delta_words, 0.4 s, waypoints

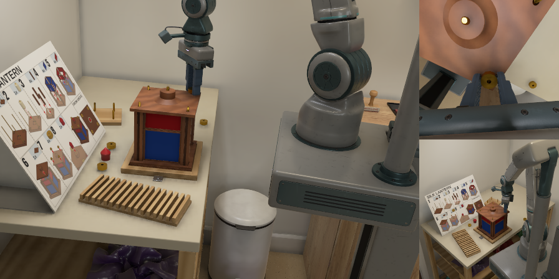R -10 428 1171, 0 100 0, -50 0 86, 25. Base. Camera 619, 4 44 90, 100 -8 0

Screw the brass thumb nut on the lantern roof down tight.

R right 0 cw 56 close 25 B500500500
